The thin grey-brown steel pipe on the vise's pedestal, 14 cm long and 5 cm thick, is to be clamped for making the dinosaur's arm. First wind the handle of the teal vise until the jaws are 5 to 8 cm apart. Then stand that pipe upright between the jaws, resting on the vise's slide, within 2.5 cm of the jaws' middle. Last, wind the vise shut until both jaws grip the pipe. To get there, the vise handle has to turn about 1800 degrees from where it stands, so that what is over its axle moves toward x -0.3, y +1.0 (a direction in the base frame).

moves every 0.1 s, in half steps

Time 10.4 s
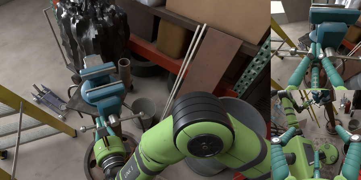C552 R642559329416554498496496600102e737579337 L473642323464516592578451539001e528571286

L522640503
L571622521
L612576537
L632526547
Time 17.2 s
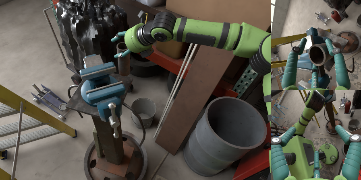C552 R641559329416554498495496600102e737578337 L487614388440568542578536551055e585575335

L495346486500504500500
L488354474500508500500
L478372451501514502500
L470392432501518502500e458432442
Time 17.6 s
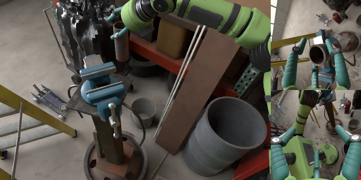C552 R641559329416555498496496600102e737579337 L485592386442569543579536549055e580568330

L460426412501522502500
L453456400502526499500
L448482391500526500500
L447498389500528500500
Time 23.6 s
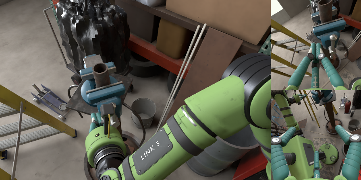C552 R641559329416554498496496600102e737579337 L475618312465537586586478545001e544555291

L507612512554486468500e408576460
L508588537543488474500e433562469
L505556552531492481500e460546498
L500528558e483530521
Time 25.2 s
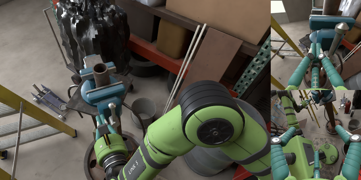C552 R641559329416554498496496600102e737579337 L475635322463517591577451541001e531568289

hold
hold
L522486509
L546476517
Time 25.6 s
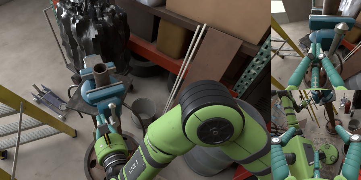C552 R641559329416555498496496600102e737579337 L476634323463517591577450541001e532567290

L584478534
L611494546
L619534550
L609574547e489524519
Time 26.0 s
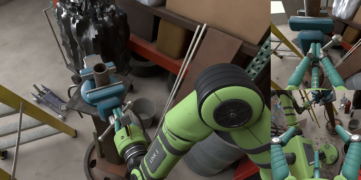C552 R641559329416555498496496600102e737578337 L490634329462517591577451541001e538562294

L574614531e448568505
L531636514e422600487
L475634491
L428616472
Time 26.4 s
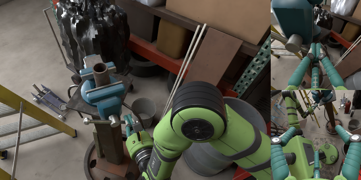C552 R642559329416554498496496600102e737579337 L495652331463516591577451540001e529574294

L390576456
L370528449
L371472448
L387424456
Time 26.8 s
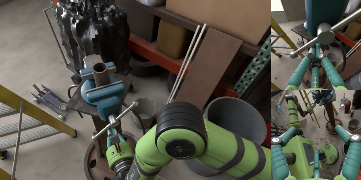C552 R642559329416554498496496600102e737579337 L478656325463517591577450540001e523584289

L429384474
L475362494
L531366517
L578386536e586398540
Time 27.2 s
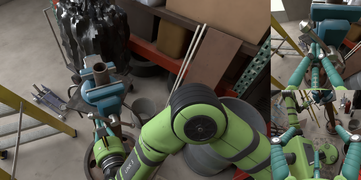C552 R640559329416555498495496600102e737579337 L474639323463521591576451542001e529573293

L613432549e579420537
L631480555e554454527
L621544548
L595592538
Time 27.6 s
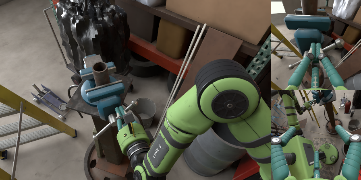C552 R641559329416555498496496600102e737579337 L491636331461517591577451542001e539564299

L553626522
L508640504
L453628481
L409602464
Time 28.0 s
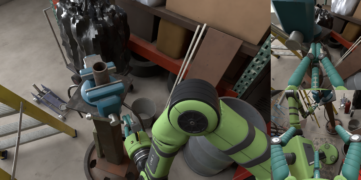C552 R642559329416554498496496600102e737579337 L493654332463516591577451540001e529577299

L377552451
L364502445
L378448450e496490478
L405404462e518456497
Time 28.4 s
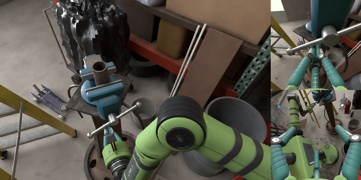C552 R641559329416554498496496600102e737579337 L476655325464518592577450540001e524585294

L455374484e543424513
L504360505
L556374527
L599406543
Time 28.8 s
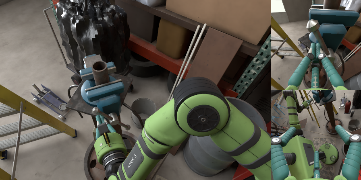C552 R640559329416555498495496600102e737579337 L475637325462519591576451542001e531573297

L623460552
L630512554
L610568544
L581610533e460560513
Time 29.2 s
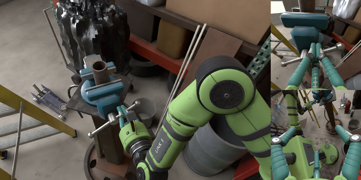C552 R641559329416555498496496600102e737579337 L493638333461517591577451542001e541566304

L530634512e425594492
L480638493
L431616473
L393580456
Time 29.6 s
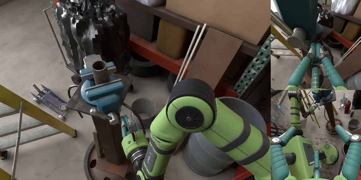C552 R642559329416554498496496600102e737579337 L491656333464515592578450539001e529580302

L372526449
L367476446
L390424456
L424386470
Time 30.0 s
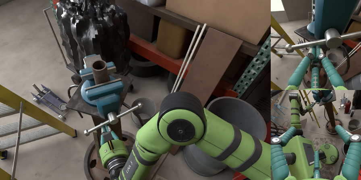C552 R641559329416554498496496600102e737579337 L474653326463518591577450540001e525586297

L481366495
L529364515
L581390536
L613428549e587420544
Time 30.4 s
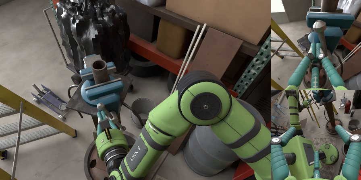C552 R640559329416555498495496600102e737579337 L475637327463518591577450541001e534573302

L629486552
L625540550
L596590539
L561624524
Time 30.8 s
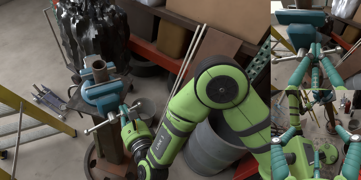C552 R641559329416555498496496600102e737579337 L493640335462517591577451541001e541569308

L518628507
L482614493
L462588484
L453566481
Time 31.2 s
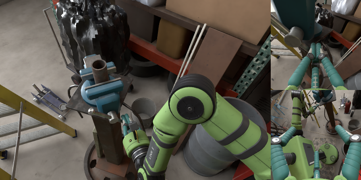C552 R641559329416554498496496600102e737579337 L492656335463517591577450540001e532582307

L454544480e466536473
L458530482e476524478
hold
L473514488
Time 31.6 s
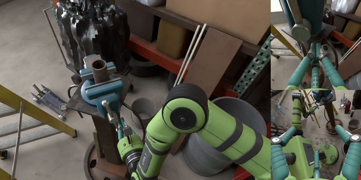C552 R642559329416554498496496600102e737579337 L489659333464516592578451539001e528587304

hold
L480512490
hold
hold
L492508496
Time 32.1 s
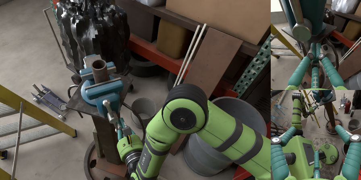C552 R643559329416554498496496600102e737579337 L488659333464516592578451539001e527587304

L503504498
L516498485
L528492471499498498518e500482487
L540488444e487480460
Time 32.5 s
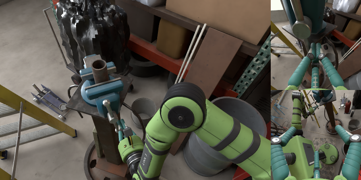C552 R641559329416555498496496600102e737579337 L489660332463518591577450541001e528586304

L549488422501500502540e472482431
L548492402501500502540e465490418
L545498395500500500540e464496411
L535502405502500499540e469500420
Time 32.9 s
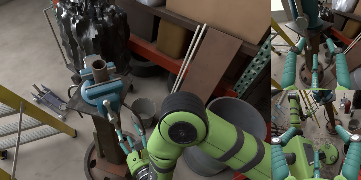C552 R642559329416554498495496600102e737579337 L497658319462518591577451541068e524584294

L530504424500500500533e476504430
L521502451e485504454
hold
hold
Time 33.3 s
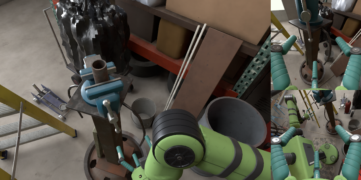C552 R641559329416555498496496600102e737579337 L501658310462518591577451541101e521584285

hold
hold
hold
L500500500
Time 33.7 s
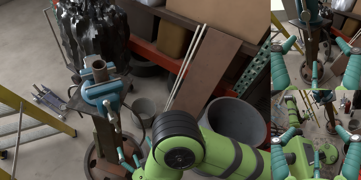C552 R641559329416554498495496600102e737579337 L501658309462518591577451541101e521584285

hold
hold
hold
hold
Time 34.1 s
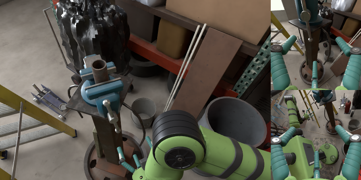C552 R641559329416554498496496600102e737579337 L501658309462518591577451541101e521584285

hold
hold
hold
hold
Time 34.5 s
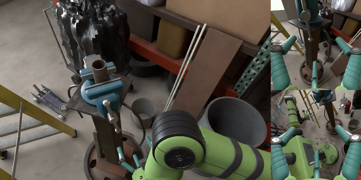C552 R641559329416554498496496600102e737579337 L501658309462518591577451541101e521584285

hold
hold
hold
hold
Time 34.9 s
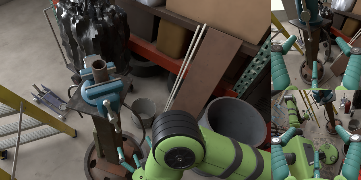C552 R641559329416554498496496600102e737579337 L501658309462518591577451541101e521584285

done
